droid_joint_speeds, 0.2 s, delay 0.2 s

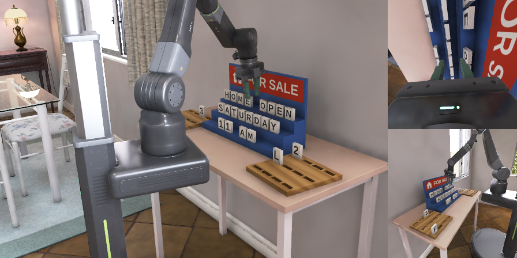R joints -39 36 94 -5 43 -62, 488 248 978, 13 3 -99, 96 24 13, 38. Torso joints 512. Base. Camera -203 -1191 1391, 28 90 -33, 95 -31 -5

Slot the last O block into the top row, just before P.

[-0.33, -0.34, 0.54, 0.15, -0.03, 0.23, 0.65, 0.000, 0.000, 0.000, 0.00]
